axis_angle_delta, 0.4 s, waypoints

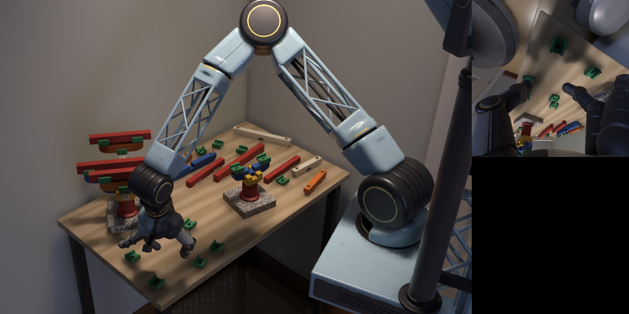R 596 164 101, 5 -27 -96, 99 13 1, 57, tips 0 -47 176, 30 121 160, 0 34 178, -30 123 158. Camera -102 1186 1226, 36 -74 -56, -89 -45 1

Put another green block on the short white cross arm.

position: 0.8 5.3 -2.7; rotation: -0.29 -0.08 -0.95 12.7; gripper: 3.5; thumb: 0.0 1.4 -0.1; index: 0.0 0.1 -0.1; middle: 0.0 -1.5 -0.3; ring: 0.0 -0.2 0.1
